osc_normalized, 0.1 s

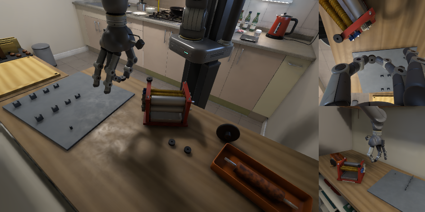R 567 183 188, 0 0 -100, 94 34 0, 17, tips 0 -21 175, 30 95 176, 0 19 177, -30 94 177. Base. Camera 745 682 480, -45 -62 -65, -84 54 7

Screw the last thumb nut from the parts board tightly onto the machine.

[-0.028, 0.059, 0.014, 0.000, 0.002, 0.322, 0.98, 0.000, 0.000, 0.000, 0.000, 0.000, 0.000, 0.000, 0.000, 0.000, 0.000, 0.000, 0.000, 0.000, 0.000, 0.000]
